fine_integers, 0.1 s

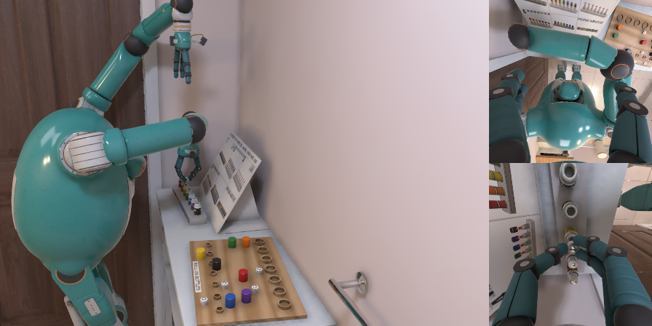R 380 147 106, -7 0 -100, -100 0 7, 7, tips 0 -12 145, 12 12 146, -12 14 146. L 339 -4 528, 0 0 -100, 0 -100 0, 126, tips 0 75 145, 12 -74 147, -12 -74 147. Base. Camera 30 -1487 723, 32 89 -32, 94 -33 3
38014,14742,10602,21915,-21821,-780,744,0,-1177,14458,1152,1189,14597,-1151,1365,14628,33945,-394,52847,31414,-15,56,12610,0,7514,14544,1151,-7406,14654,-1151,-7406,14654,0,0,0

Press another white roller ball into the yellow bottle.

38011,14758,9387,21919,-21820,-779,0,0,-129,14021,1152,635,14384,-1152,255,14217,33982,-391,52824,31415,-13,53,12610,0,7514,14544,1152,-7406,14654,-1151,-7406,14654,-18,-16,1
